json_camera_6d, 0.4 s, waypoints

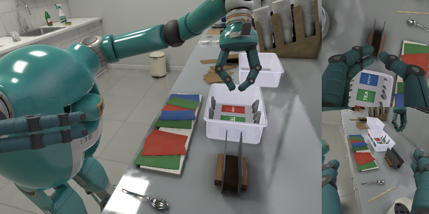R -176 25 355, 66 -16 74, 75 3 -66, 126, tips 0 -75 146, 12 74 147, -12 74 147. L 191 -55 537, 0 100 2, -99 -1 17, 8, tips 0 14 144, 12 -11 146, -12 -11 146. Base. Camera 482, -8 -86 -51
{"right": {"position": [-0.176, 0.025, 0.355], "rotation": [-0.082, -0.987, -0.136, 0.749, 0.029, -0.661], "gripper": 0.126, "thumb": [0.000, -0.075, 0.146], "index": [0.012, 0.074, 0.147], "middle": [-0.012, 0.074, 0.147]}, "left": {"position": [0.191, -0.055, 0.537], "rotation": [-0.172, 0.014, -0.985, -0.985, -0.008, 0.171], "gripper": 0.008, "thumb": [0.000, 0.014, 0.144], "index": [0.012, -0.011, 0.146], "middle": [-0.012, -0.011, 0.146]}, "base": [0.000, 0.000, 0.000]}

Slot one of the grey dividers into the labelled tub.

{"right": {"position": [-0.176, 0.025, 0.355], "rotation": [-0.081, -0.988, -0.135, 0.750, 0.029, -0.661], "gripper": 0.126, "thumb": [0.000, -0.075, 0.146], "index": [0.012, 0.074, 0.147], "middle": [-0.012, 0.074, 0.147]}, "left": {"position": [0.205, 0.003, 0.509], "rotation": [-0.245, 0.018, -0.969, -0.969, -0.021, 0.245], "gripper": 0.013, "thumb": [0.000, 0.016, 0.145], "index": [0.012, -0.014, 0.146], "middle": [-0.012, -0.014, 0.146]}, "base": [0.000, 0.000, 0.000]}
